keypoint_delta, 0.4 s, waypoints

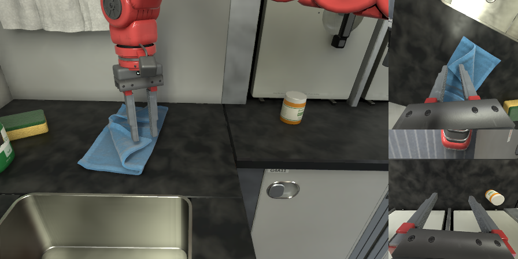R 451 147 521, 0 100 0, -100 0 9, 80. L -94 281 439, 2 100 -7, -88 -1 -48, 28. Camera 324, 1 53 85, 100 -3 0

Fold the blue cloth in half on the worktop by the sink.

R500500500 L500516499499499498498500499
